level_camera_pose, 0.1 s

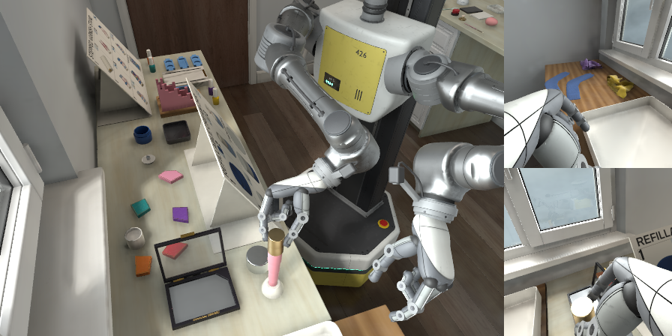R 46 609 439, -23 74 -64, -94 -1 33, 14, tips 15 29 134, 17 70 136, 7 48 68, -11 46 60. L 219 578 300, -53 83 -15, -27 0 96, 35, tips 13 -15 134, 16 -86 136, 7 -47 80, -11 -44 71. Base. Camera 1558, 0 69 72, 100 0 0
R511652360477574436406499533014t500500500i500500500m500500500r500500500 L555644325447583485473500596035t500500500i500500500m500500500r500500500 B500500500

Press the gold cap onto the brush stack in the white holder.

R511654360477574436406499533001t501541482i508457478m500499501r500499500 Li500499500r500500499
